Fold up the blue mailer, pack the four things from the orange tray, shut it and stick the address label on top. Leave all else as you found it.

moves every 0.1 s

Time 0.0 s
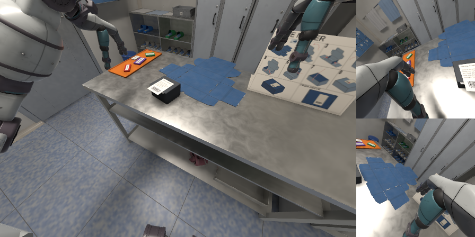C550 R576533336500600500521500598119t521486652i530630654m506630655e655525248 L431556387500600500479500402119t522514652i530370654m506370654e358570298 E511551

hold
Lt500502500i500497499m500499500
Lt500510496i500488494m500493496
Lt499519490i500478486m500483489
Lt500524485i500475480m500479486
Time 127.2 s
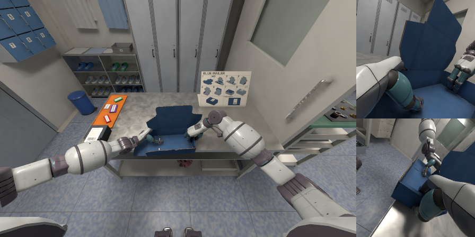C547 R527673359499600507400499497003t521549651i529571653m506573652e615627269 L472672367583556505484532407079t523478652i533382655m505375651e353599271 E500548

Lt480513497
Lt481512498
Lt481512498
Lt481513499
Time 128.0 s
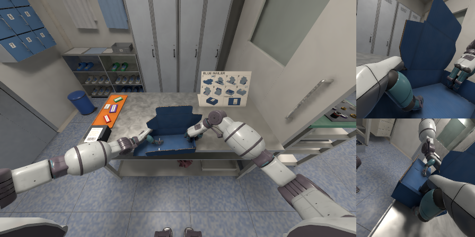C547 R527673358499599511400500497003t521548651i529571653m506573652e616628268 L473673367582557506484533407077t524477651i533382655m505375651e353600270 E500548

R500512506517499501500t502512496i500495498m500499500 Lt476524497
R500507507519499501500t501510497i500496499m500499500 Lt476524497
R500506508520499501500t500508498i500498500m500500501 Lt477523497
R500505510520499501500t500507498 Lt479520497
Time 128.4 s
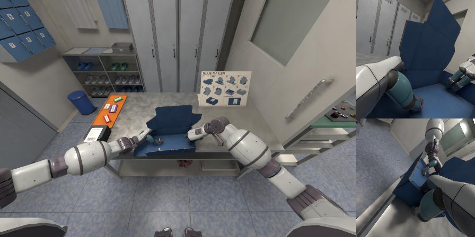C547 R526674360498593536400499495005t522547652i530571652m506574653e620629258 L473672367583556506484533407079t522478652i533382655m505375651e353600270 E500548

R500504509520500501500t500507498i500500501 Lt480517498
R500504508520500501500t500506498m500500499 Lt482514498
R500503507520499501500t499506498 Lt483511498
R500502507519499501500t498505499e501506476
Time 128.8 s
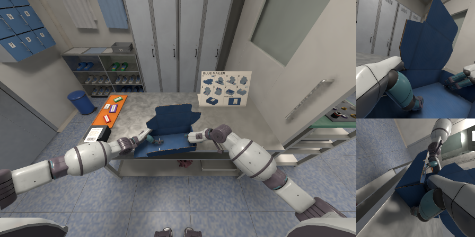C547 R526673363496580560400500493007t523547652i530573654m506575654e622630248 L473672367583556506485533407078t523477652i533382655m505375651e353600269 E500548

R500502506513500501500 Lt482513498
Lt480516499
Ri500497499m500498500 Lt479519499
Lt477521498
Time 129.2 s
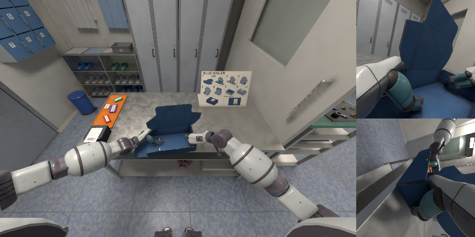C547 R526673364495572569400500493007t522548653i530574654m506575654e622632243 L473672367582556507485534407078t523477652i533382655m505375651e353601268 E500548

Lt476523497
Lt476524497
hold
R500505501502500500500t499503499 Lt477521497
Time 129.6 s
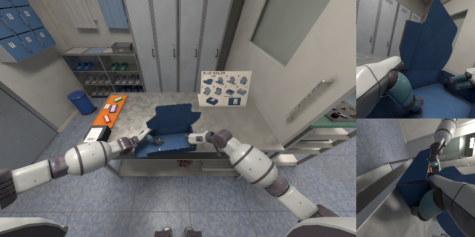C547 R526673364495572569400500493006t522548653i530573654m506575654e622632243 L473672367583556506485533407079t522479652i533382655m505375651e353600269 E500548

R500507501505500500500 Lt478519497
R500508500508500501500i500498499 Lt478516497
R501509500510500501500m500499500 Lt479514497
R501509500510500501500t501503499i500499500 Lt479513497
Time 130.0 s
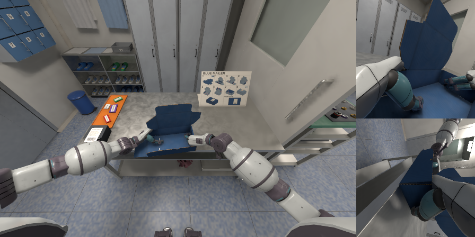C547 R526673365495565576400500493007t522547653i530573654m506575654e622633239 L473672367583556506484533407078t523477652i533382655m505375651e353600270 E500548

R501511499511500501500i500499500
R501512499510499500500
Ri500499500 Lt479515498
Lt478517498
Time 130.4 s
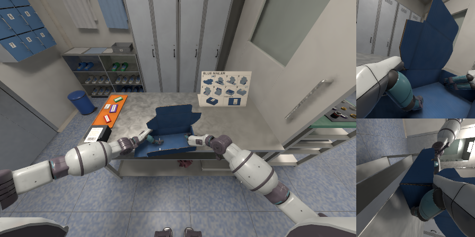C547 R526673365496562578400501495007t522547653i530574654m506575654e621634238 L473673367582556507484533407077t523476651i533382655m505375651e353601269 E500548

Lt477519498
R501512500508498502500 Lt477521498
Lt476523498
Lt476525497
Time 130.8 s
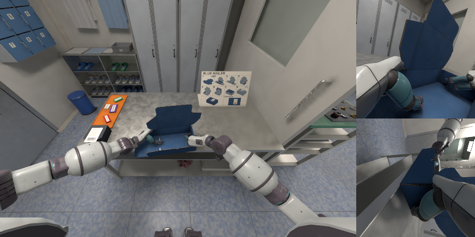C547 R527673365497562578400500496007t521547652i530574654m506575654e621634237 L473672367582556507485533407077t523476652i533382655m505375651e353601269 E500548

hold
Lt476526496
Lt477523497
Rt501506499i500497499m500498499 L501515498t478519497
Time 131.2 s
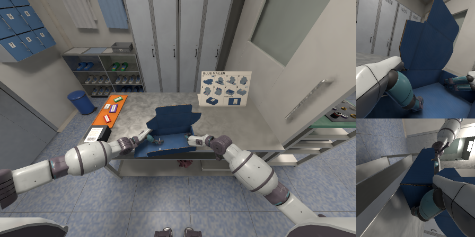C547 R526673365497562578400500496007t521547652i530574654m506575654e621634237 L473672367583556506485533407078t523478652i533382655m505375651e353600269 E500548

Rt502517494i500489496m500494497 L500510499t481515497
Rt504529487i499481492m501490495 L499504499501500502500t482512498
Rt505534484i499478491m501488495 L498499500t485510498
L495494501501499501500t488507498
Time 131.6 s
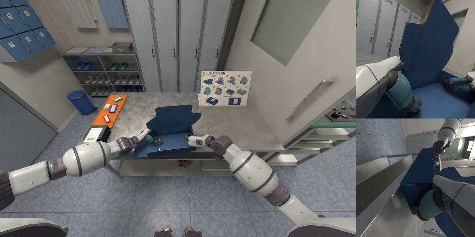C547 R527673364497562578400500496004t521549652i529573654m506574654e621634236 L473670366582557507485533407081t516481651i533382655m505375651e352600267 E500548

L485495500498494500500t491507499
L476497498495489499500t496506500
L471497496493488498500t501507501
L469495497492489498500t503506501
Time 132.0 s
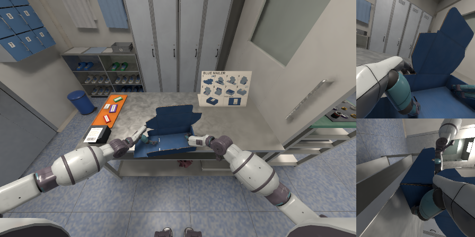C547 R527672364496561579400500495004t521549652i530572654m506574654e621634236 L462667365582556514499525403089t511489651i533382655m505375651e349604255 E500548

L474494499493492498500t503504501i499500500
L487499499t502503501i498499500
L497502501
R501513500
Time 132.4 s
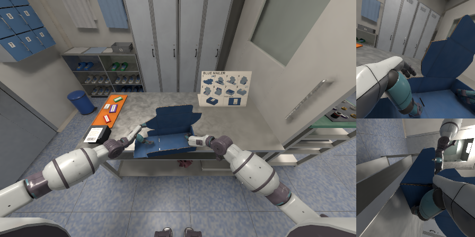C547 R526673364495561579400500494004t521549652i530572654m506574654e622633236 L457666365582555515504521402094t513493652i531381655m505375651e347604248 E500548

L501503501
hold
R500501501500500500500 L500500501i499500500
hold
